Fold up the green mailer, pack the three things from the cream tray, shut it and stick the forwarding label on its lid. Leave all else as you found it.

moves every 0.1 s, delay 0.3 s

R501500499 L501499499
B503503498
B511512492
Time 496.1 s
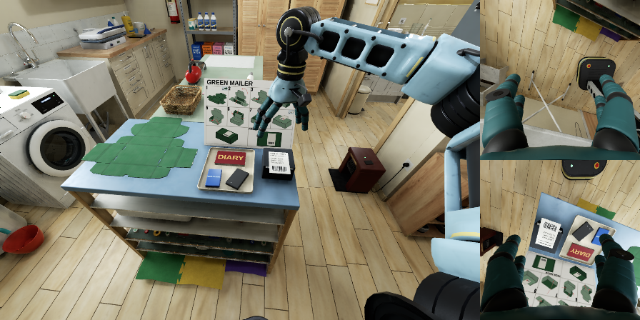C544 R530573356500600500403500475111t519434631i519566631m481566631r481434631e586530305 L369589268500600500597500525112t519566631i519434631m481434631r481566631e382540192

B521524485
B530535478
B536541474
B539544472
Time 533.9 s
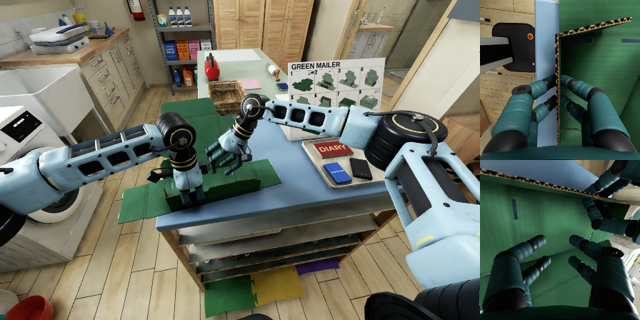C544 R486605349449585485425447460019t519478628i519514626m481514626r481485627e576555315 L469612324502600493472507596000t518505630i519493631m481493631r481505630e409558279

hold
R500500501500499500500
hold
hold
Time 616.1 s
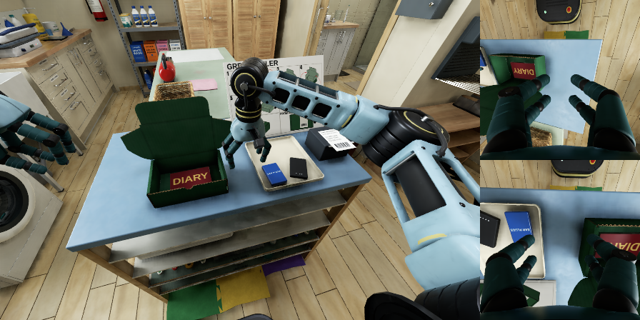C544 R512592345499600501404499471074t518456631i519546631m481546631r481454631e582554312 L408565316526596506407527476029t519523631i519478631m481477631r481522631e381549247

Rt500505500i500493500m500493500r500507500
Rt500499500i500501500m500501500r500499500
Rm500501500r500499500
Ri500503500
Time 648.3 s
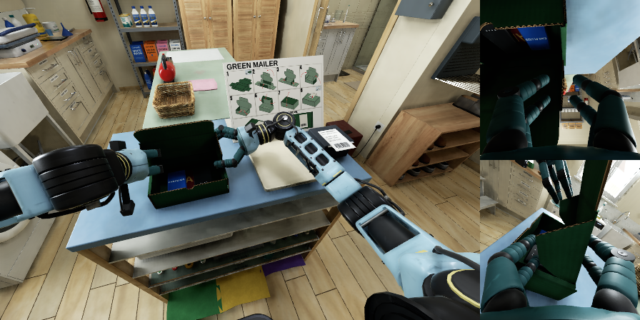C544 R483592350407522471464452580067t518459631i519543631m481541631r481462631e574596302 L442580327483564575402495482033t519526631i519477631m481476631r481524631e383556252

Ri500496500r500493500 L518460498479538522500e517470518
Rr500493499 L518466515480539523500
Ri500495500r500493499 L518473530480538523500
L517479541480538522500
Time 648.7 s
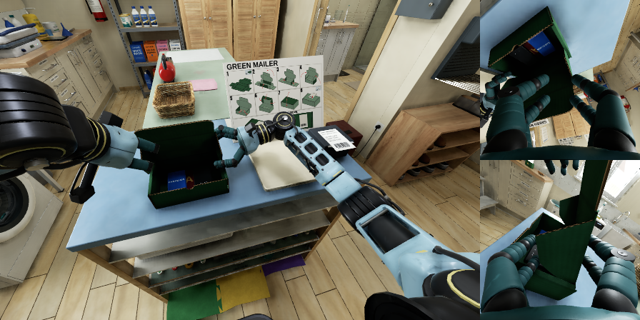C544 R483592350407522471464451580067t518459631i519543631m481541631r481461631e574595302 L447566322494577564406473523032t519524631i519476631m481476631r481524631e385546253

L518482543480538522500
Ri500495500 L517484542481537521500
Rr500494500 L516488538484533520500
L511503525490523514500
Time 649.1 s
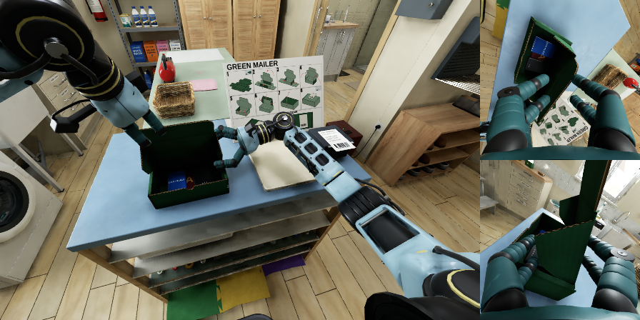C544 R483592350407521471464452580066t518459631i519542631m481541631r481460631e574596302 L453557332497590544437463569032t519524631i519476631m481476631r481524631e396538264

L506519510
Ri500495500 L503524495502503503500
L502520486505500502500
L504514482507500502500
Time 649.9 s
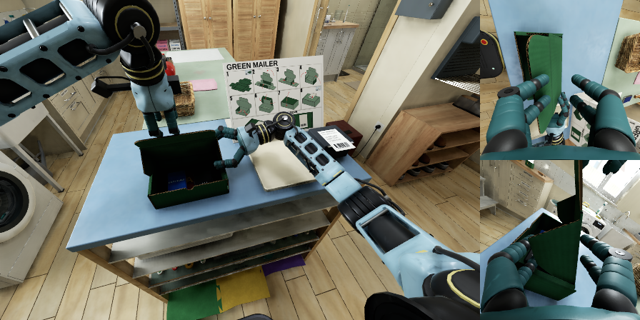C544 R483592350407522471464452580062t518459631i519537631m481541631r481460631e574595302 L459561339488593534476464590032t519524631i519477631m481477631r481524631e410535275

Rt500502500 L502522492507500502500m500496501
L500523496506500502500
Rt500503500r500492500 L499523501503500501500i500496501m500494501
Rr500491500 L498523506497500499500i500495501m500493501
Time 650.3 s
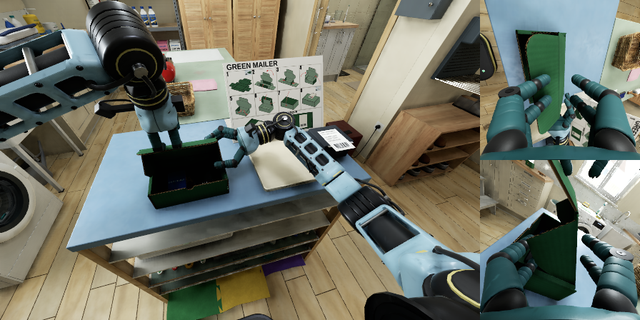C544 R483592350407522471464451580066t518458631i519540631m481541631r481461631e574596302 L460568335486589544477454586030t519524631i519478631m481479630r481524631e405538272

L497522511491500497500
Rt501503500 L496519513483500495500i500496501m500494502
L495516514476500494500m500494502
L496515514471499493500
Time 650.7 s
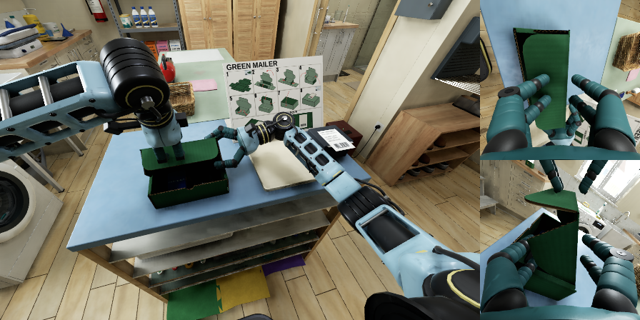C544 R483592350407522471464451580065t518459631i519540631m481541631r481460631e574596302 L460575336487590542477456587032t519524631i519476631m481477630r481524631e404541273

Rr500491499 L496514512471499492500i500501500
L498511507479500494500
Li500502500
Rt499502501 Li500503500m500501500
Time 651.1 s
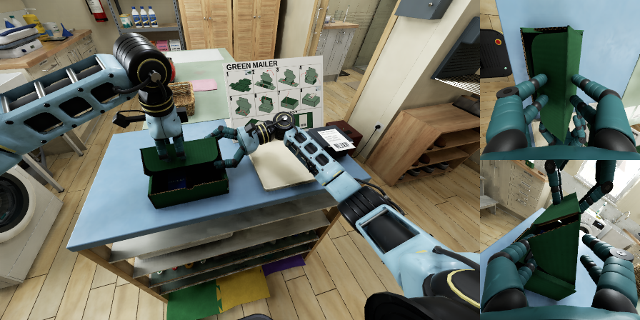C544 R483592350407522471464451580064t519460631i519540631m481541631r481460631e574596302 L459579340493598516474482595035t519524631i519473632m481473632r481524631e409543277

Li500503499m500503499
Rr500490500 Li500504499r500499500
R503500499t500499500i500504500m500503500r500487499 Lm500504499
R516497501t500498500r500486499 Lt500499499m500504499
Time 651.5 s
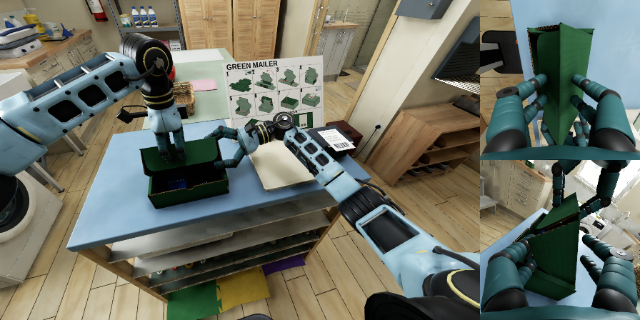C544 R483592350407522471464451580064t519459631i519540631m481541631r481460631e574596302 L459581340497600503474497597035t519525631i519474632m481471632r481525631e415544280

R531494504501499499500r500486499 L500503499502500499500i500504499m500505499r500498500
R543491506509497499500t500498500 L501507494508500501500i500505499m500505499
R547489507519494497500 L502513489515500503500t500497500m500505499r500495499
R542486504531490496500t500499499r500502500 L503517484520500505500t500494499i500509498m500509498r500490498
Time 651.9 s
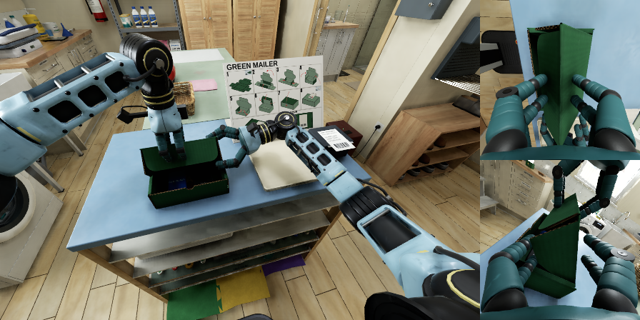C544 R487591350407522471464451580069t518458632i519543631m481543631r481454631e577595302 L459581340498600504474496597035t519525631i519474631m481473631r481525631e415544280

R538484502540488495500r500508500 L503520483522500505500i500508498m500508498r500491498
R535483502545486495500r500509501 L503521484522500505500i500508498
R535483501546486494500e517484500 L503522485521500506500
R535484501546486494500 L503522486521500506500
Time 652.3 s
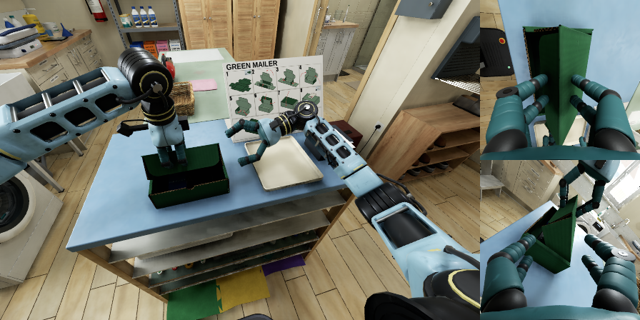C544 R502587352410534472456431558071t518457631i519544631m481544631r481450631e584590302 L460585337493597525475474593031t519523630i519476631m481475631r481523631e405546275

R534485500545486494500r500502500 L502521488519500505500t500498500i500505499m500504499r500495499
R534484500545486494500 L503515488509500502500t500499500i500503499m500502499r500497499
R535486500545486493500 L502508489496500499500i500502500m500501500r500498500
R539493499543485488500 L502503491485500496500t500499500i500502500
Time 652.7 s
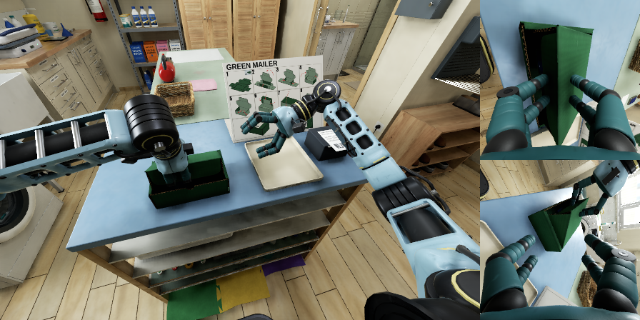C544 R515582353417553483445417506071t518456631i519544631m481544631r481456631e591585300 L461592332486586549478449583030t519522630i519477630m481476631r481523631e400549271

R543502498541486482500 L501501494480500494500t500496499i500504499m500503499r500494498
R546508497539486477500 L500501496478500494500t500494498i500507498m500506498r500490497
R547512496538487474500 L500503497478500494500m500506499
R548512496538487473500e536480464 L500506497477500494500t500495499
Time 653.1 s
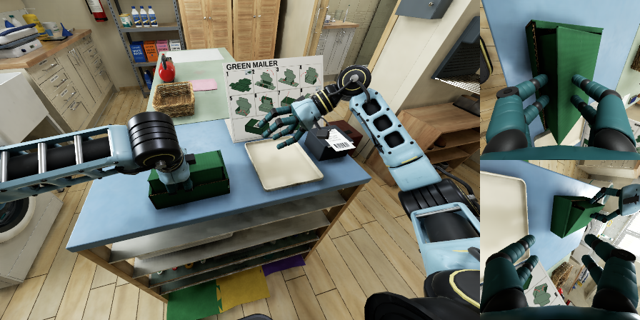C544 R526579354425566499440431460071t518456631i519544631m481544631r481456631e599581296 L462594330488590543477456587034t519525631i519475631m481475631r481525631e400549271

R548513495537488474500e540470453 L500508497478500494500t500498501i500503500m500501501r500496500
R540511496531490478500e534465455 L500509497483500495500t500500501i500501500m500501500r500498500
R529508496524491483500e523476464 L499510497489500497500i500500501r500499501
R521506496519492486500e509507477 L499511498493500498500t500502500i500498501m500499500r500502501
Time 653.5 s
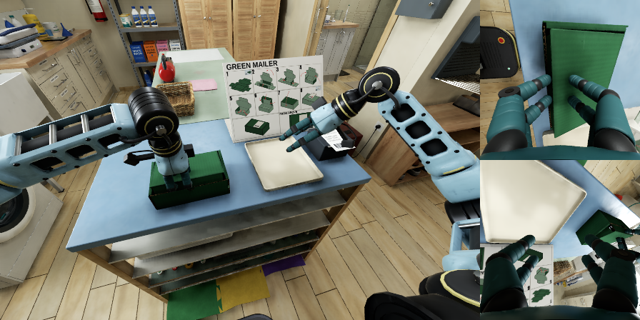C544 R544584354446580524435477428071t518456631i519544631m481544631r481456631e611575286 L462596328495598517474482595023t519519629i519480629m481480630r481520629e403550274

R521507496518493487500e499533483 L499511498495500498500t500504501i500495502m500496501r500506502
R528509497522493484500 L499508499496500499500t500505501i500496501r500506501
R538512497529492480500 Lt500505501r500507501
R546515496535490477500 L499503499r500506501
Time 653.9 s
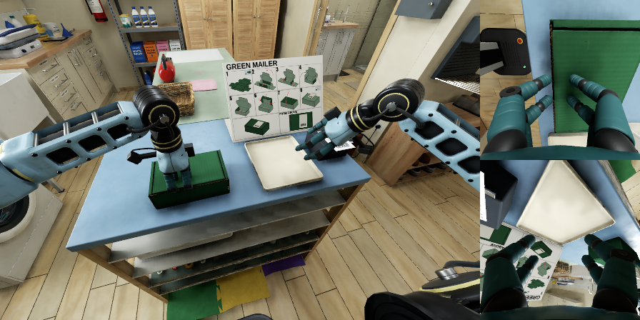C544 R554587354459580543442514419071t518456631i519544631m481544631r481456631e620568273 L462599328499600503474497597025t519521630i519480630m481480630r481519630e405553276

R550517496537489475500 Lt500504501i500499500r500506501
R551517497538489474500 Lt500504501r500506501
R550518497538489473500e471536428 Lr500506501
R550518497539489474500e472523432 Lr500506501
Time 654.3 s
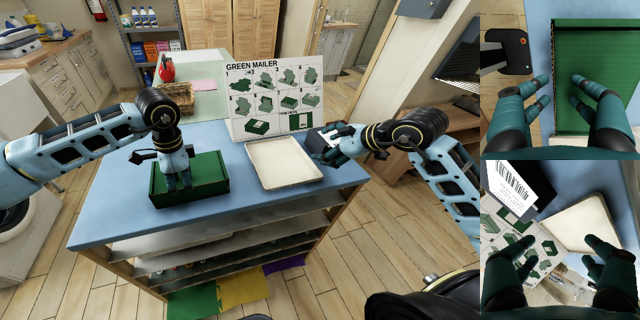C544 R570591354471566570463559428071t518456631i519544631m481544631r481456631e614594256 L462600328499600500474500597031t519523631i519476631m481477631r481522630e406554277

R550518497538489474500 Lt500504501
R540514498530493480500
R525508498 Lr500506502
R509504499507500497500 Lt500504501
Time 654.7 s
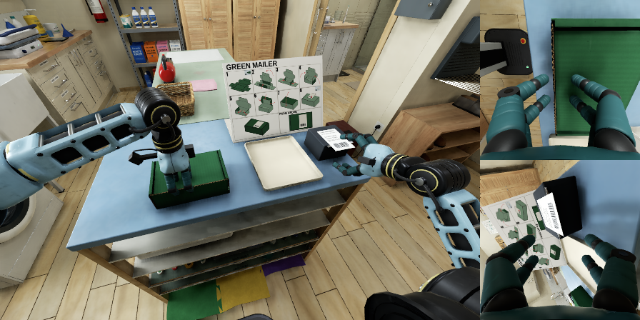C544 R585595354475541588492589456071t518456631i519544631m481544631r481456631e607602238 L462600328499600500474500597031t519524631i519476631m481477631r481524631e406554277

hold
hold
hold
hold
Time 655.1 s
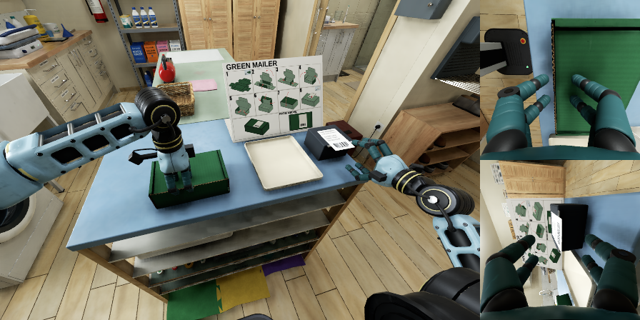C544 R593598353475525593507597476071t518456631i519544631m481544631r481456631e603603228 L462600328499600500474499597032t519524631i519476631m481477631r481524631e406554277

hold
hold
R497499501
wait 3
R497503506500500499500t500506500i500495500m500496500r500505500 L499492500t500497501i500505500m500505500r500499501
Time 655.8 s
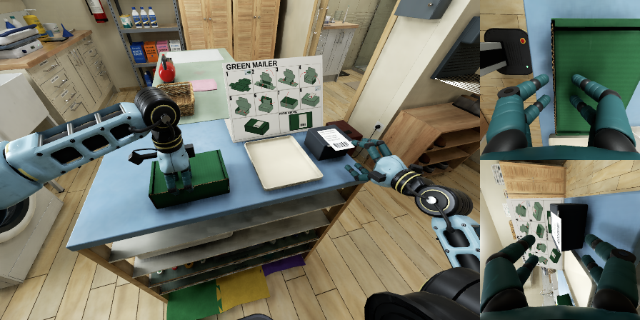C544 R593598353475525594506597476071t518456631i519544631m481544631r481456631e603603228 L462600328499600501474499597032t519524631i519476631m481477631r481524631e406554277

R496506512t500513500i500488500m500489500r500512500 L499480502t500496500r500496500
R495508517500499499500t500513500i500488500m500489500r500512500 L500471512501500500500t500494500i500505500m500505500r500494500
R496507517t500512500i500488500m500489500r500512500 L501469524503499500500t500493499i500505500m500505500r500494499
R497504514t500512500i500488500m500488500r500512500 L501472535504499501500t500494500i500505500m500505500r500494500
R497502511t500505500i500489500m500488500r500511500 L501473543505499501500t500494500i500505500m500505500r500494500
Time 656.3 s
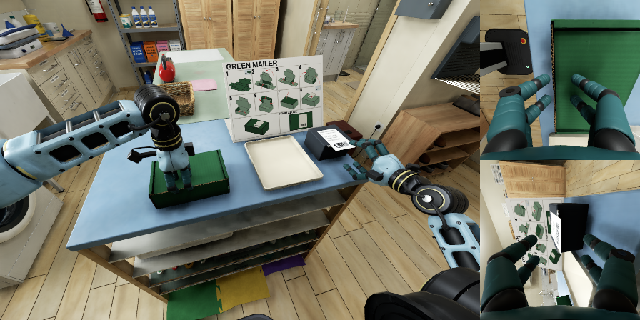C544 R592599355475525593507597475061t518462631i519540631m481540631r481460631e604604230 L462597328499600500474500597028t519523632i519479631m481480631r481524632e406552277

R496500509t500505500i500495500m500494500r500505500 L501474546506500501500t500495500i500505500m500505500r500495500
R496500509i500495500m500494499r500504500 L501474547507500501500t500494500i500505500m500505500r500495500
R496499509t500504499i500495498m500494498r500505498 L501474547507500501500t500494500i500505500m500505500r500495500
R497499508t501500500i500499500m500498500r500501500 L501476545507499502500t500494500i500505500m500505500r500495500
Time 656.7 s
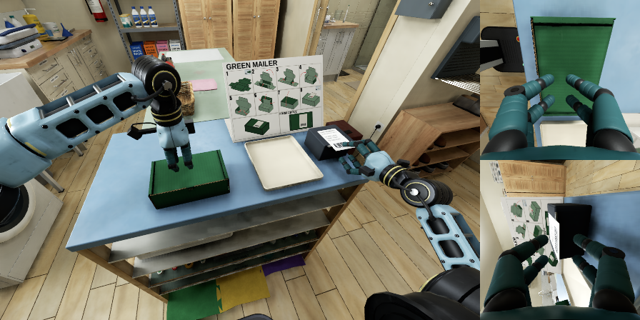C544 R591601361474525593507597476033t518476631i519526631m481527632r481475631e605604235 L463588339499600503473497596015t519515631i519484631m481485631r481517631e414547280

R498499505t500504499i500493498m500493498r500507498 L501483531t500494500i500505500m500505500r500495500
Rt500499501i500501501m500501501r500499501 L500491515i500505500m500505500r500495500
Rt500503500i500495499m500495499r500505499 Li500505500m500504500r500495500
Rt500499501i500503501m500503501r500498501 Lt500494497i500508497m500507497r500493497
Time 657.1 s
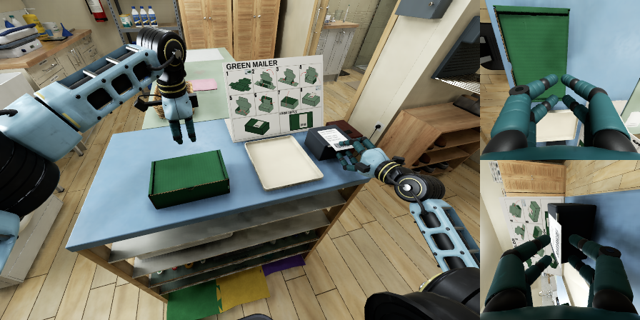C544 R590601364474526593507597476025t519479630i519521630m481520630r481479630e605605238 L463579355498600509473491596002t519508631i519490631m481491631r481511631e430542284

Ri500502501 Lt500495498i500506497m500505498r500495498
Rr500497501 Lt500496498
Rt500499500 Lt500496498i500507497m500505498r500495498
hold
